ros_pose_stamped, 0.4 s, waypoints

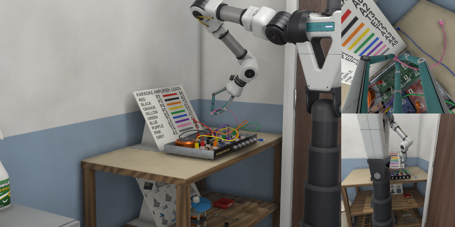R -86 -677 985, 9 -66 -75, -53 60 -60, 4, tips 0 -18 199, 4 1 200, -4 1 200. Base. Camera 1673 1066 1345, -64 -76 -15, -76 64 0
pose: {position: {x: -0.0865, y: -0.6770, z: 0.9852}, orientation: {x: 0.273, y: -0.894, z: 0.352, w: 0.056}}
gripper: {position: 0.0043}
thumb: {thumb_x: 0.0000, thumb_y: -0.0179, thumb_z: 0.1987}
index: {index_x: 0.0041, index_y: 0.0007, index_z: 0.2000}
middle: {middle_x: -0.0036, middle_y: 0.0008, middle_z: 0.2002}
base: {forward: 0.0000, left: 0.0000, turn_left: 0.000}

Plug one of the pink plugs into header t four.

pose: {position: {x: -0.1106, y: -0.6436, z: 1.0152}, orientation: {x: 0.470, y: -0.849, z: 0.194, w: 0.145}}
gripper: {position: 0.0133}
thumb: {thumb_x: 0.0000, thumb_y: -0.0070, thumb_z: 0.1957}
index: {index_x: -0.0140, index_y: -0.0082, index_z: 0.1919}
middle: {middle_x: 0.0152, middle_y: -0.0081, middle_z: 0.1914}
